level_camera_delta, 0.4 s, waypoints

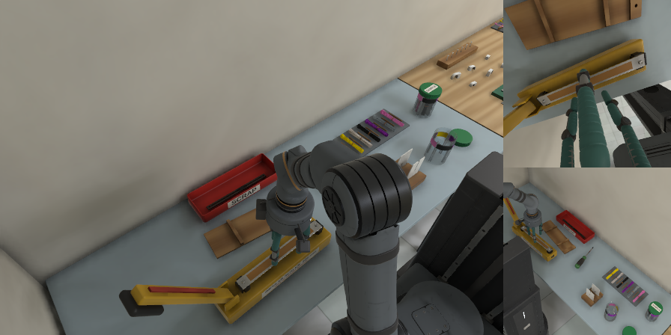R 49 818 452, -5 100 0, 53 3 85, 65. Base. Camera 924, -3 75 66, 100 4 0

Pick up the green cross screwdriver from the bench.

R546483548499592510511 B500500500
